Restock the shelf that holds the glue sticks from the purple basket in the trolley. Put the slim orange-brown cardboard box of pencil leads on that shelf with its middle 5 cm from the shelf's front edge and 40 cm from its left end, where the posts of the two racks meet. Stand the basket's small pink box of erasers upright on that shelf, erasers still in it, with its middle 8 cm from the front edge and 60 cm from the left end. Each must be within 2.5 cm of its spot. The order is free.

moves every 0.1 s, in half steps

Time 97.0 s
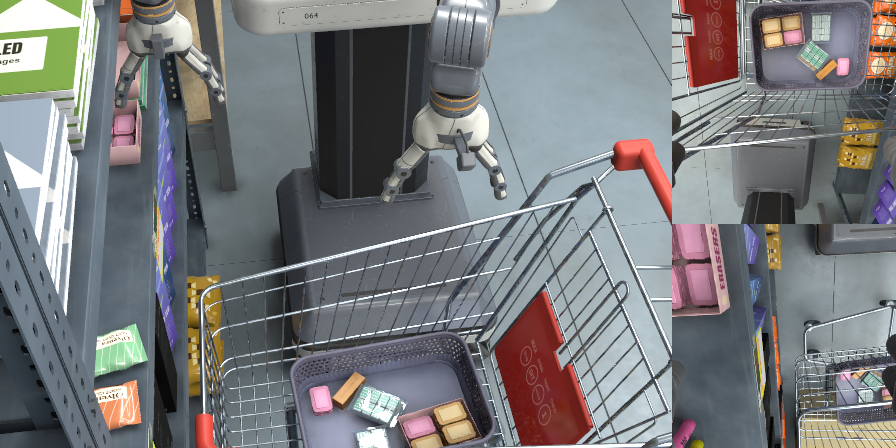C547 R433715525500600500599500512126t500425646i512574647m488574647e444660547 L532709468500600500401500488126t500575645i512426647m488426647e537653492

R501498501 L501498501t500499500i500501500m500501500
L503502506499504501500t500491500i500509500m500509500
L502508511496512501500t500488500i500512500m500512500
L505514517494522503500t500489500i500511500m500511500
L503520521494528503500t500491500i500511500m500511500
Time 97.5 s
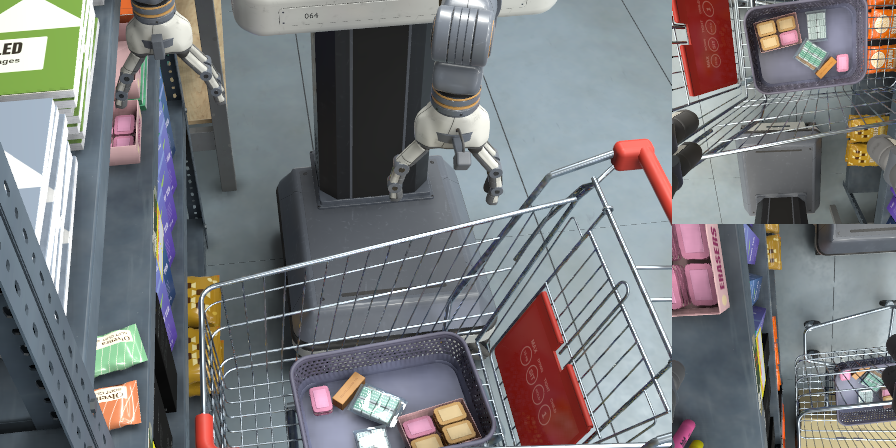C547 R433715525500600500599500512126t500425646i512574647m488574647e444660547 L533712470499600498400499500108t500563646i512438647m488438647e538655495

L506526524493532504500t500493500i500511500m500511500
L507528526491534505500t500494500i500511500m500511500
L507528526491534505500t500494500i500511500m500511500
L506528527491534505500t500494500i500511500m500511500
L506530527493536507500t500493500i500511500m500511500
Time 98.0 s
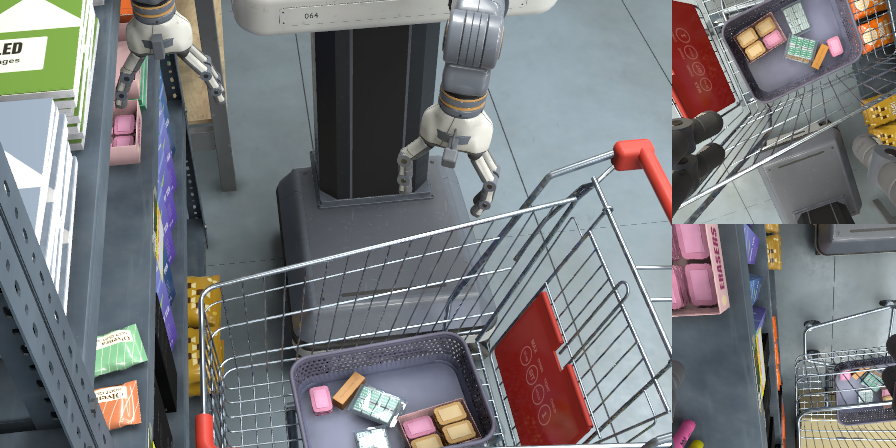C547 R433715525500600500599500512126t500425646i512574647m488574647e444660547 L534720477492599491405495532082t500553646i512455647m488455647e542662506

L507532526494536508500t500492500i500511500m500511500
L506532524494534508500t500491500i500512500m500512500
L507532526495534507500t500491500i500512500m500512500
L507532526495534507500t500491500i500512500m500512500
L506534527494534508500t500491500i500513500m500513500
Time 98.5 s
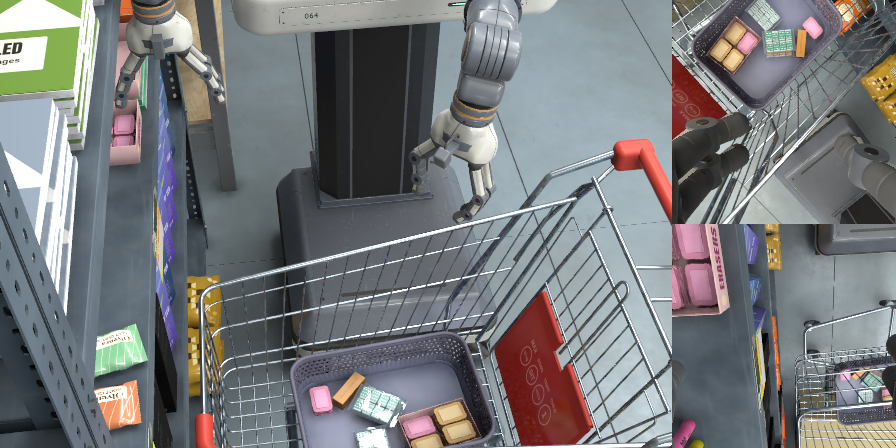C547 R433715525500600500599500512126t500425646i512574647m488574647e444660547 L535730483482598491421491561053t500541646i512471647m488471647e549671513

L506538527495534510500t500489500i500506500m500506500
L507538526497534508500t500488500i500506500m500506500
L506540524498534510500t500487500i500504500m500504500
L506542524498536510500t500498499i500503499m500503499
L507544526500534508500t500491497i500509498m500509498
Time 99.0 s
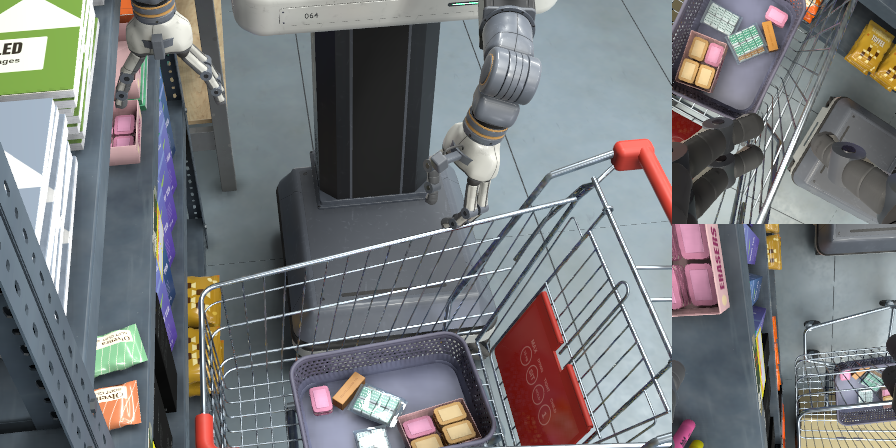C547 R433715525500600500599500512126t500425646i512574647m488574647e444660547 L536740489472596495443487581031t500527646i512479647m488479647e555681517

L506548527500534508500t500495500i500501500m500501500
L505554526501534510500t500491498i500505499m500505499
L505562526501532510500t500486496i500508497m500508497
L505564523501528507500t500499500i500499500m500499500
L504560519501520504500t500503502i500495501m500495501
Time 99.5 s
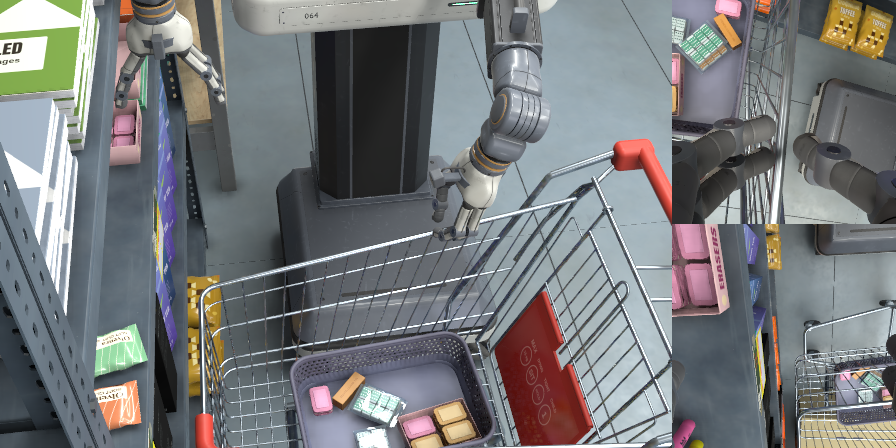C547 R433715525500600500599500512126t500425646i512574647m488574647e444660547 L537758496464593506473483595013t500516643i512486645m488486645e560695518

L501548513501512504500t500507503
L500534508500506503500
L501518507
L501506510
L500498511
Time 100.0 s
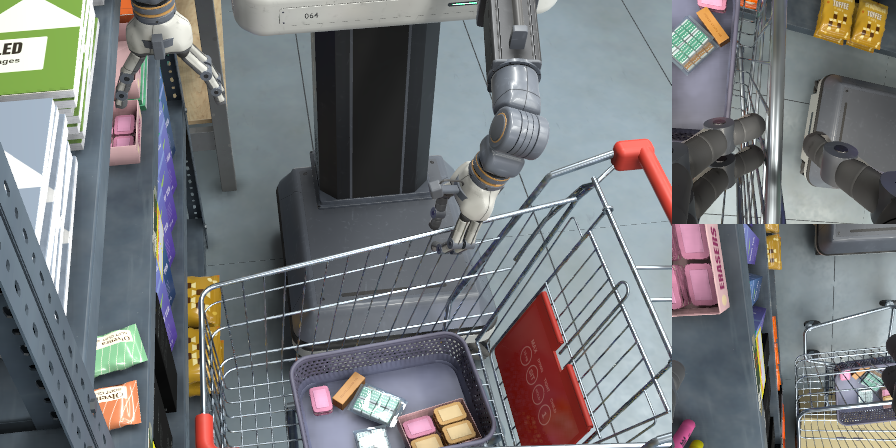C547 R433715525500600500599500512126t500425646i512574647m488574647e444660547 L537764498463592508477483596025t500521645i512480646m488479646e561703518

L498498513
L499498514
L498498515m500504500
L498498515m500506499
L498498518m500509499
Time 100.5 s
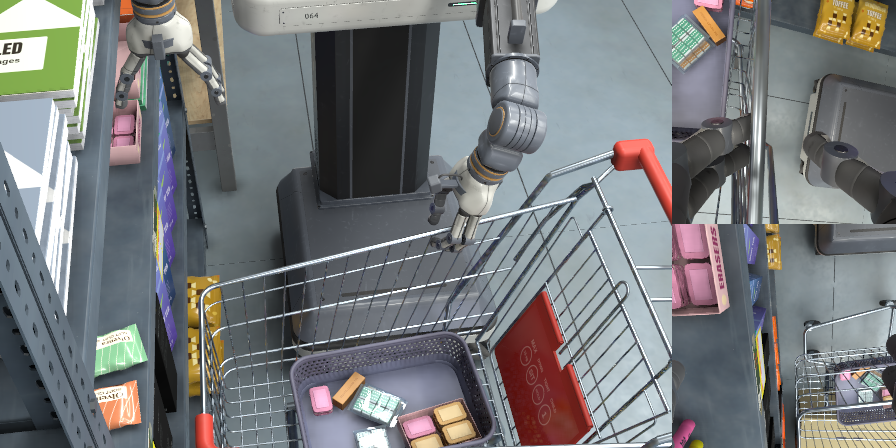C547 R434715525500600500599500512126t500425646i512574647m488574647e444660547 L537764501463593507476483596030t500521645i512479647m488470648e560702521

L498500518i500501500m500512498
L496500520m500516497
Lm500520496
L495498513m500523495
Lm500522494
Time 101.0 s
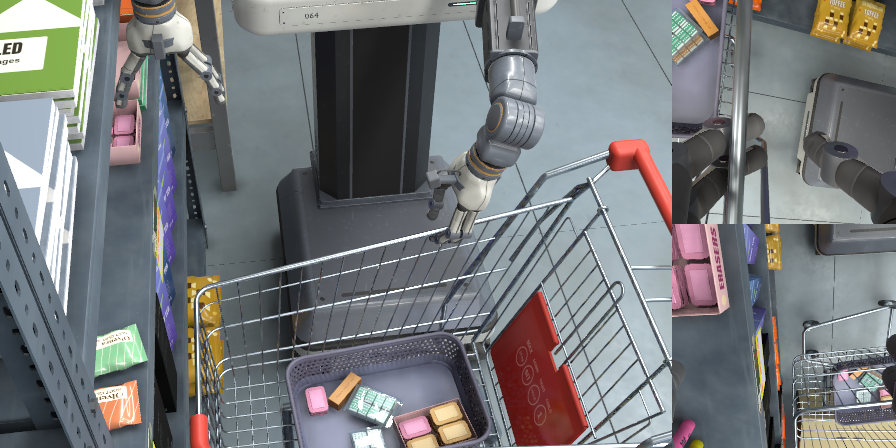C547 R434715525500600500599500512126t500425646i512574647m488574647e444660547 L537764504463593507476483596024t500521645i512479647m488482646e560703524

Lm500507498
Lm500498501
Lm500495502
L501496507m500494502
L501498513500500500500m500494501
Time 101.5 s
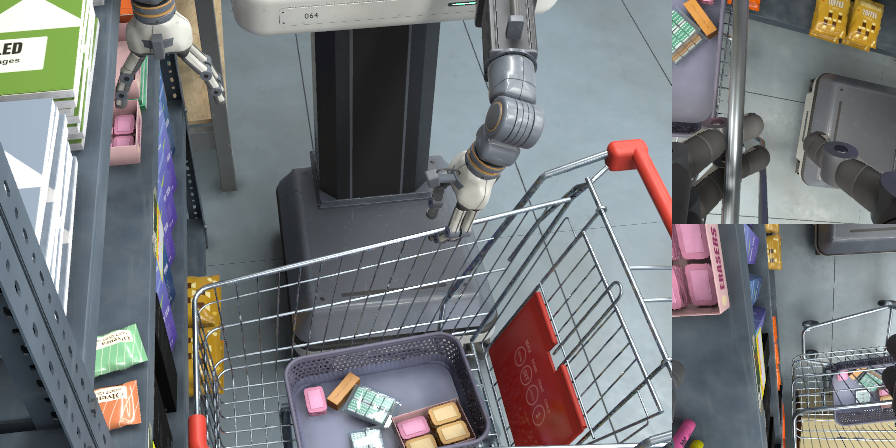C547 R433715525500600500599500512126t500425646i512574647m488574647e444660547 L536764504463592508477483596024t500521645i512478647m488482646e560702524

L499498517
L499498523m500497500
L499498528i500505499
L499496531i500509499m500502500
L499496531503500500500i500514498m500506500
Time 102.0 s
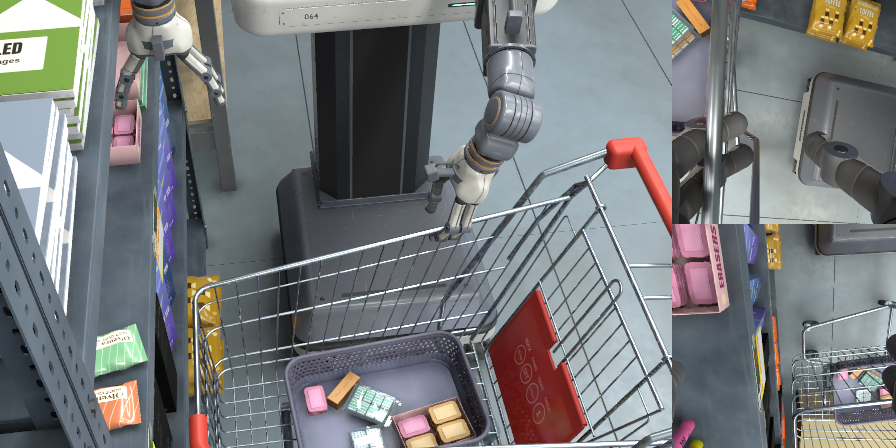C547 R433715525500600500599500512126t500425646i512574647m488574647e444660547 L536764508463592508477482596034t500521645i512468648m488472647e560702528

L500498530i500517497m500509499
L500498524i500519497m500510499
Li500520496m500509498
Li500520496m500508498
Li500519496m500507499
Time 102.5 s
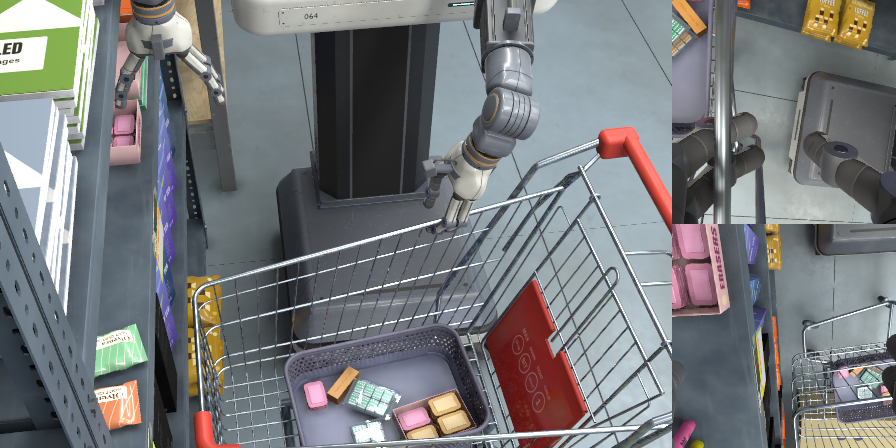C547 R433715525500600500599500512126t500425646i512574647m488574647e444660547 L536765510462592509477481596027t500521645i512475647m488480646e560702529

Li500519495m500505499
Rt500501500i500499500m500499500 Li500519495
R509502495500504500500t500509500i500491500m500491500 Li500519495
R520512484499512501500t500512500i500488500m500488500 Lm500502500
R534526472500520503500t500511500i500489500m500489500 Li500519495
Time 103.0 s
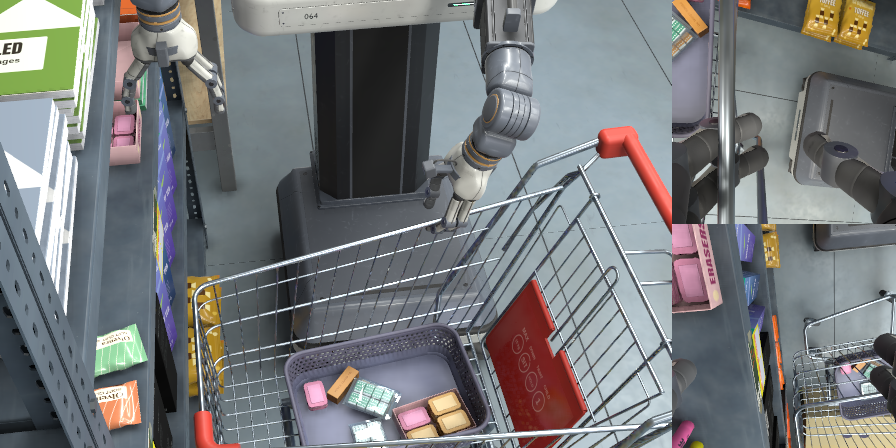C547 R436718522499600500600501506112t500435646i512564647m488564647e446662546 L536765510462592509477481595024t500521645i512478647m488482646e560703529

R542536463500528503500t500508499i500490499m500490499 Lm500501500
R551540455500532503500t500507500i500489500m500489500 Lm500500499
R554544453500534503500t500506500i500489500m500489500 Lm500499500
R556548451498534504500t500506500i500488500m500488500 Li500519494
R556550451498536504500t500507500i500496500m500496500
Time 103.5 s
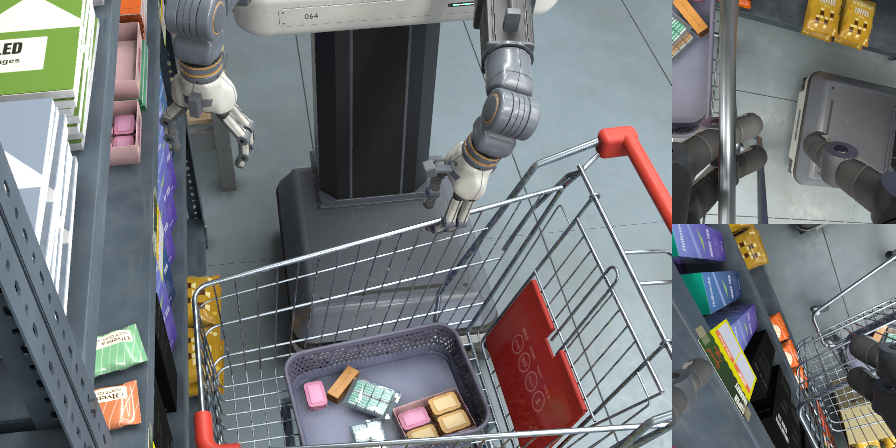C547 R450731509496600501597504476086t500445646i512548647m488548647e457671534 L536765510463592509477481595024t500521645i512478647m488481646e560702529

R554550455500536503500t500508500i500496500m500496500 Lm500499500
R551548458500536503500t500508500i500497500m500497500 Lm500498500
R547540465500536503500t500501500i500495500m500495500
R539530472500534503500t500512500i500486499m500486499
R533524477500534503500t500502500i500499500m500499500
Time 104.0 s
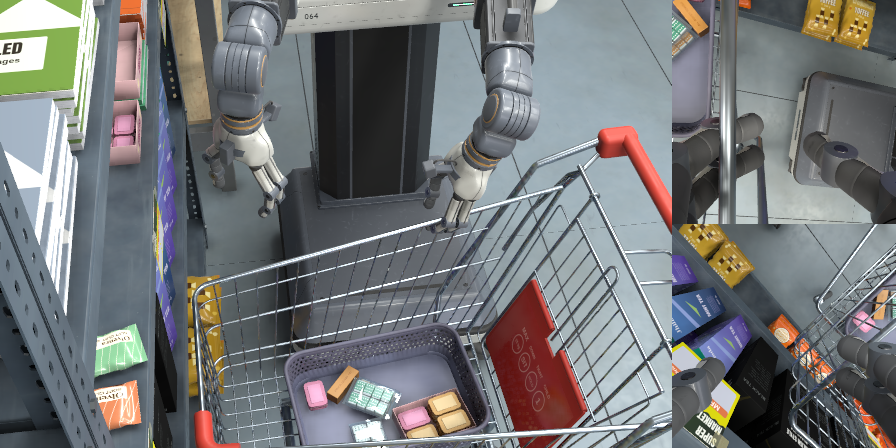C547 R462743499494600504584508446067t500455646i512539647m488539647e468681523 L536765510463592509477481595025t500521645i512479646m488480646e560702529

R529520478501536501500t500510499i500494499m500494499 Li500519494
R528516480501536501500t500497499i500506500m500506500
R526512481501536501500i500505500m500505500
R523510484501536501500
R520510484501534501500t500498500
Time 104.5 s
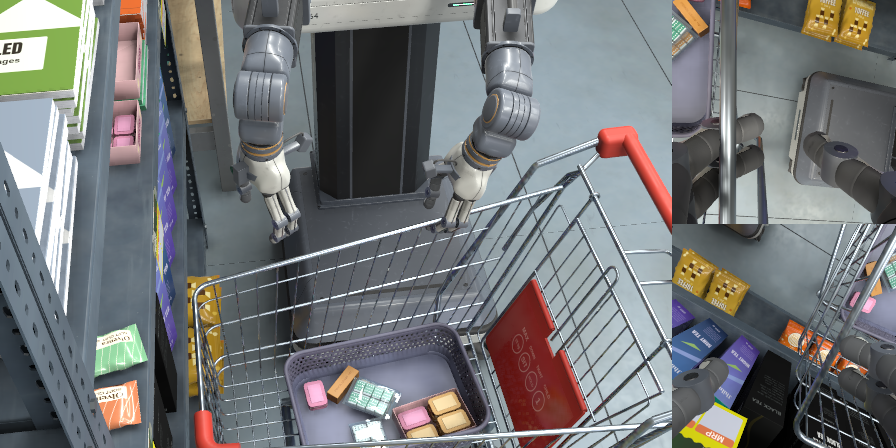C547 R468747493494599508563510423072t500455645i512544647m488544647e473685514 L536765510463592509477481595025t500521645i512479646m488480646e560702529

R522512485501534501500
R522516485501536501500
R522522485503536503500
R520530487503534503500
R519542491501530501500
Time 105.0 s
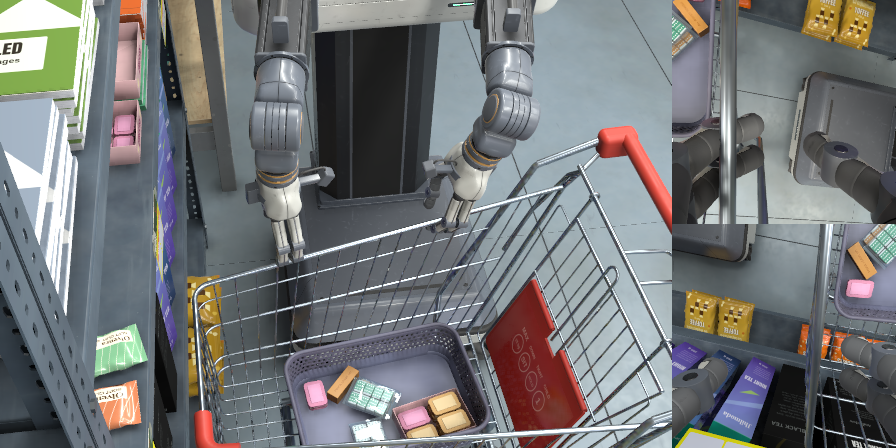C547 R474755488495599513532514406073t500454645i512545647m488545647e477690507 L536765510463592509477481595025t500521645i512479646m488480646e560702529

R514552495500524500500
R507550499501514499500
R503540503500506500500
R500524508
R501512516 Li500519495
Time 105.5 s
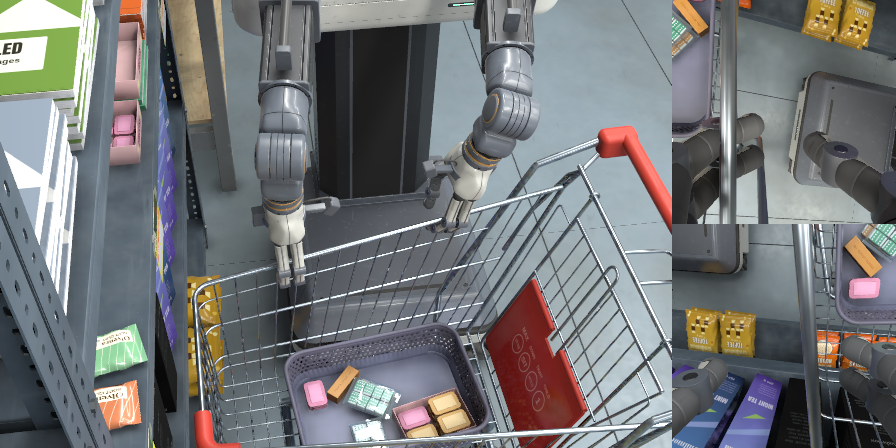C547 R476766488496599514523514404073t500454645i512545647m488545647e478700505 L536765510463592509477481595025t500521645i512479646m488480646e560702529

R499502520
R498500521
R498498521
R498496521
R499496523
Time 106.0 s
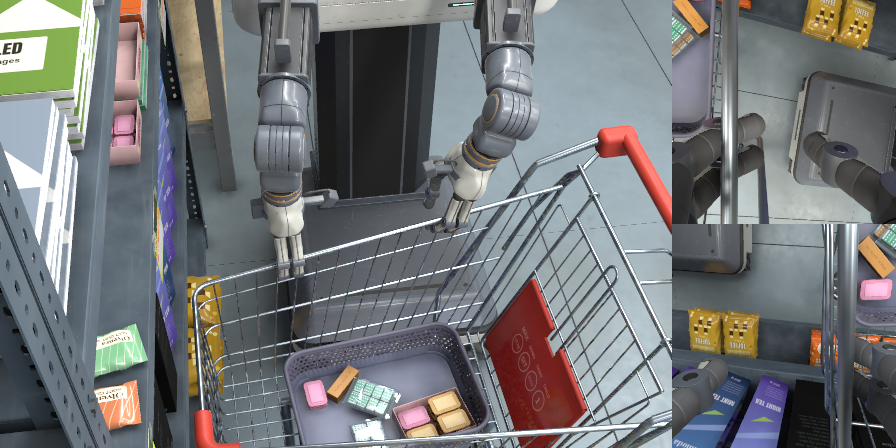C547 R475767493496599514523514404074t500454645i512545647m488545647e478701510 L536765510463592509477481595025t500521645i512480647m488480646e560702529

R499496523
R499498525500502500500
R500498530i500497500m500499500 Li500514495
R500496533i500496500 L502494517
R499496537503502500500 L503494527500502500500i500507497
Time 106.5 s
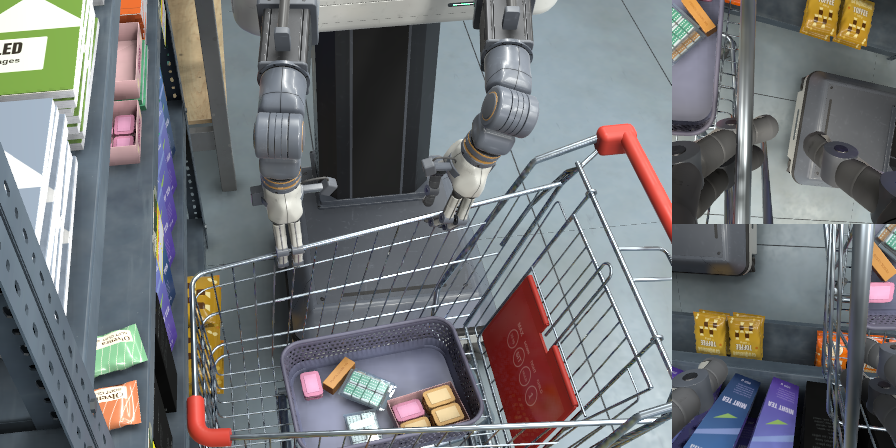C547 R475767499496599513522514403076t500454645i512550646m488545647e477701517 L535765511463592510477481595020t500521645i512488645m488480646e560703531

R497498538i500492500 L504496534500504500500i500505497
R500498538i500491500 L503496535i500504498
R500496538500500500500i500491500 L501496537500502500500i500503498
R499496537500502500500i500492500 L504496537i500502499
R499496537 L506496536503502500500i500502499
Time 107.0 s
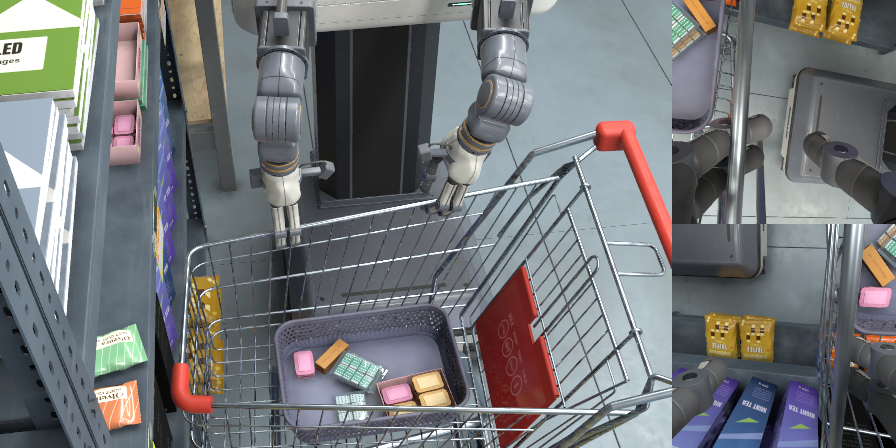C547 R474767510497599514520515403073t500454645i512543646m488545647e477701525 L535765520463592512481480596023t500521645i512484645m488480646e559702537

R500498535501502501500 L506496536503502500500i500502499
R499498534 L504496534500502500500i500502499
R499496531500502500500i500501500 L506498533500502500500i500502500
R499496528i500504500 L507498529
R500498524i500505500 L507498526501500499500i500504500
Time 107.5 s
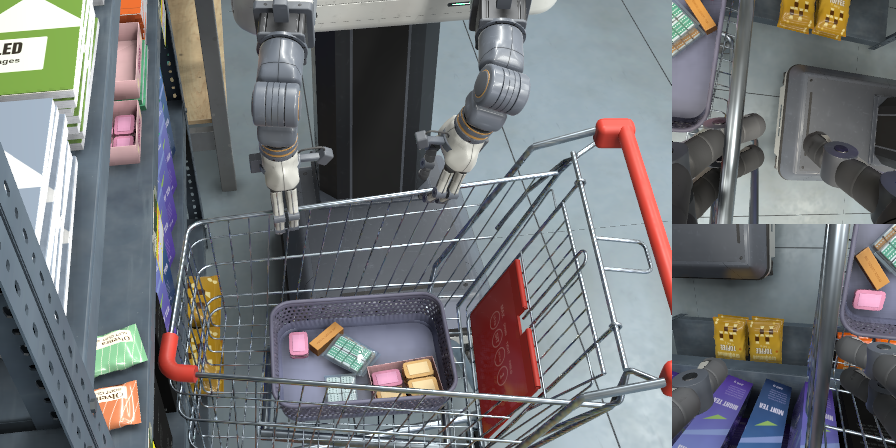C547 R473767518497599515519515403072t500454645i512542646m488545647e476700533 L534764527463592514484479596025t500521645i512480646m488480646e559702543

R501498518503502500500 L508498520
R499496514 L508498517
R501496510500500500500 Li500503499
hold
Li500501500
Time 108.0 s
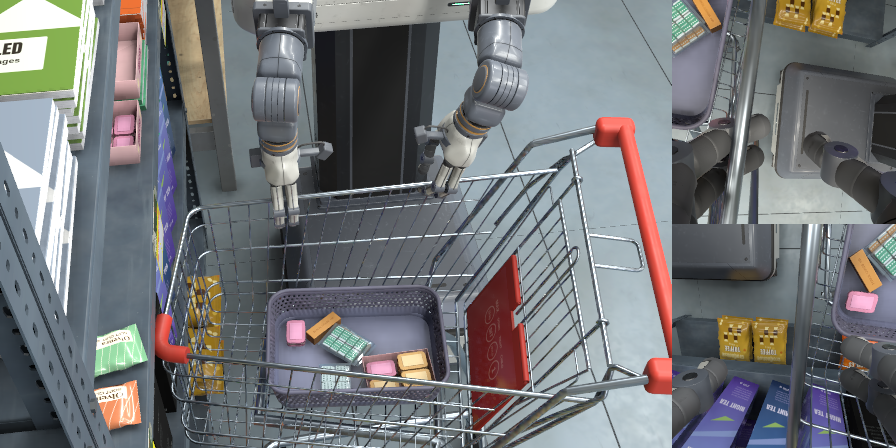C547 R473767520497599515519516403074t500454645i512544646m488545647e476700536 L534764530463592515484478596023t500521645i512483646m488480646e559702545

L507498502500498500500i500499500
Li500498500
Li500497500
hold
R501496501 Li500497501
Li500497501
R501496501 Li500496501
hold
Li500496501
R503492500
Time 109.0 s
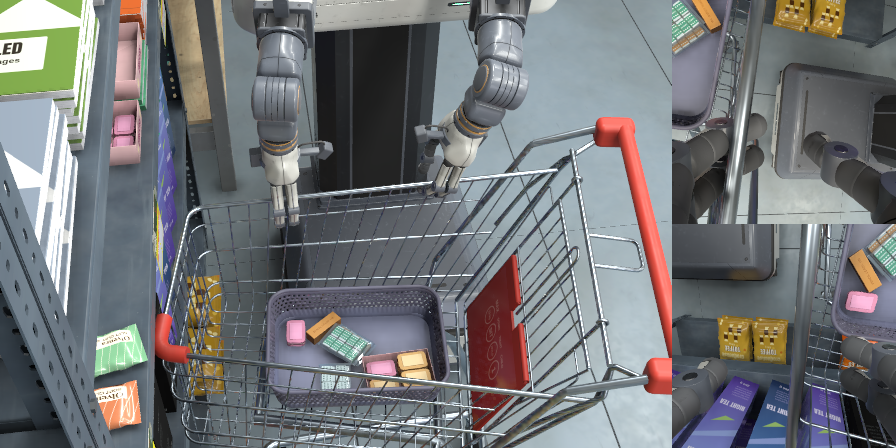C547 R473766520497599516519516403074t500454645i512544646m488545647e476700536 L534764530463592515485478596024t500521645i512481646m488480646e559702545

R503474497499502501500 Li500496501
R505454490497506503500
R509448475497514506500
R516452461495522510500 Li500496500
R517464454494526514500
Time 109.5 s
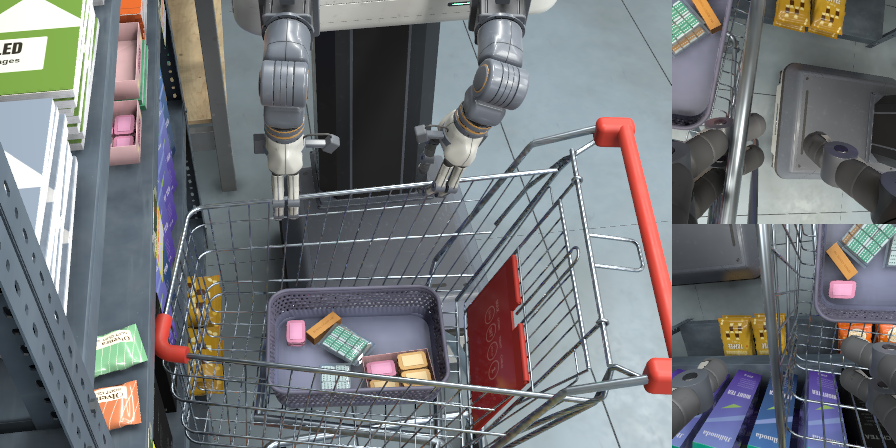C547 R475756515494599513508514401074t500454645i512544646m488545647e479692532 L534764530463592515485478596024t500521645i512480647m488480646e559702545

R519476453494528514500
R520488454494530514500 Li500496501
R520500457494530514500 Li500496501
R520514463495528513500
R523530466497528514500 Li500496501
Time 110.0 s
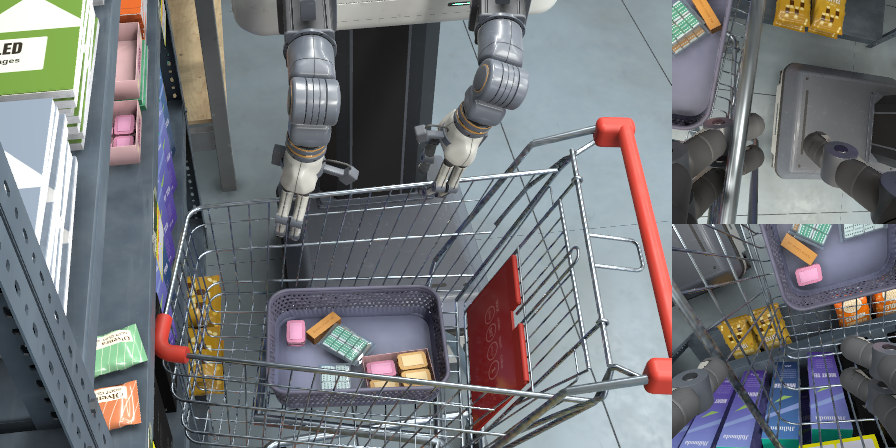C547 R480756502484598511477508403074t500454645i512544646m488545647e487692521 L534764530463592514485478596025t500521645i512479647m488480646e559702545

R524548473498530515500
R525564477498530515500
R525578483498530515500
R525586485499530514500
R522590491499530514500
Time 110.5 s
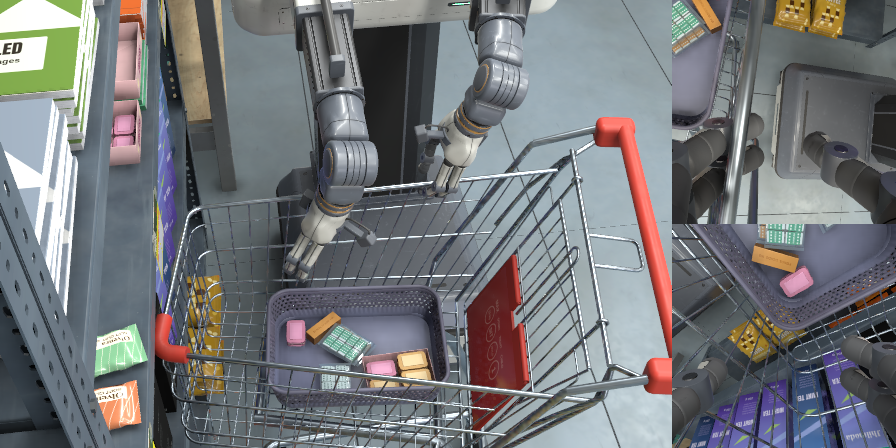C547 R486776496474595517450502413074t500454645i512544646m488545647e497709511 L534764530463592514485479596025t500521645i512479647m488480646e559702545

R520592492501530516500
R517594495502530514500 Li500497500
R517592495504530513500
R514588498504528513500
R511580498504526513500
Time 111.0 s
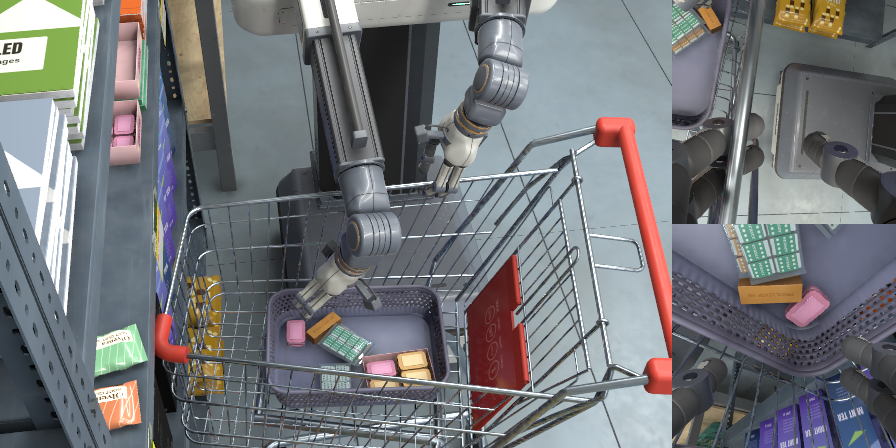C547 R490801495467590528429496430074t500454645i512544646m488545647e505733502 L534764530463592514485479596025t500521645i512479646m488480646e559702545

R510566499504522510500 Li500497501
R509548498504516507500
R506522500501508504500
R501504501
hold
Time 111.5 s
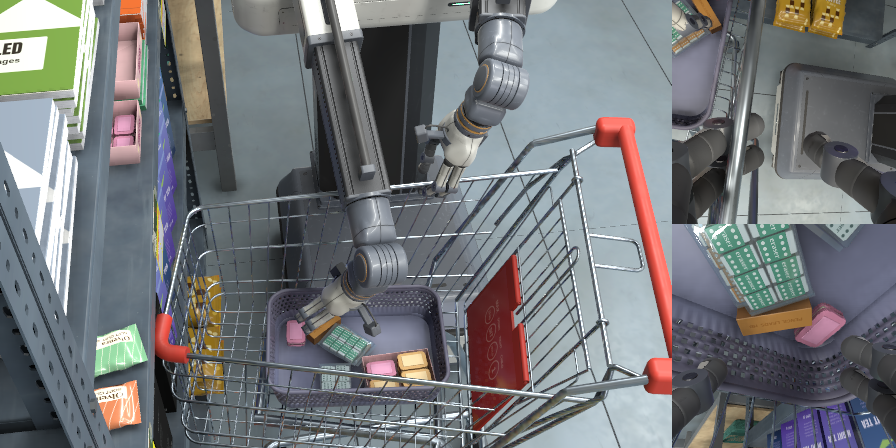C547 R492810495466588533422493437074t500454645i512544646m488545647e507745497 L534764530463592514485478596025t500521645i512479647m488480646e559702545

hold
R500516506499502499500
R500536511499506499500
R498546513 Li500498500
R498546510500504500500
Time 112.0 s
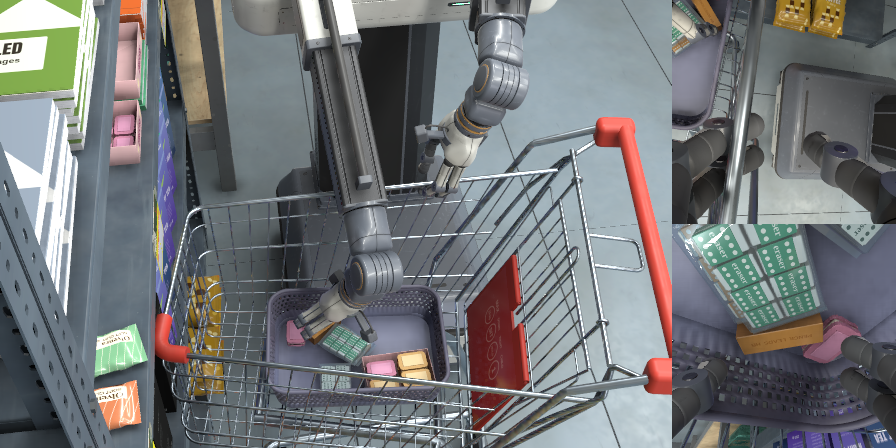C547 R491817497467588534421494439074t500454645i512544646m488545647e506750498 L534764530463592514484478596025t500521645i512479647m488480646e559702545

R500538506
R500526503 Li500498501
R501518501 L507500502
R501512501500502500500
R497506503500504500500
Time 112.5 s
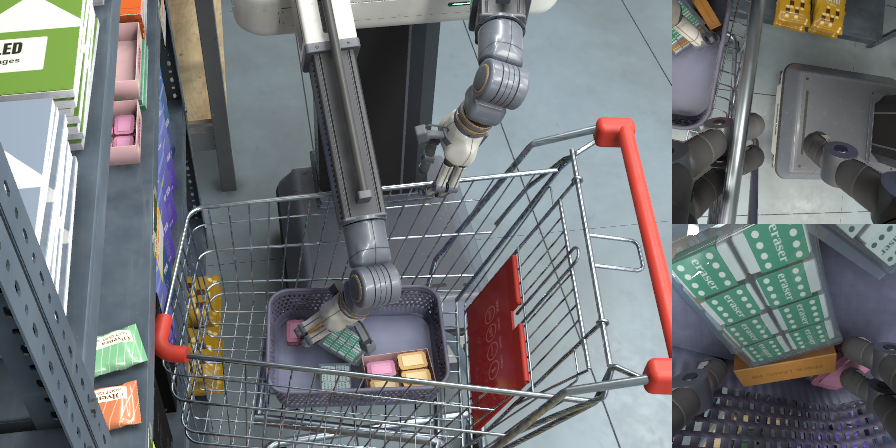C547 R491825498468588535419494441074t500454645i512545646m488545647e506757498 L534764530463592514485479596025t500521645i512479647m488480646e559702545

R493502504500506500500
R491498505499506499500 Li500498500
R493496507500506500500
R494496505500504500500i500500501
R499498501500502500500
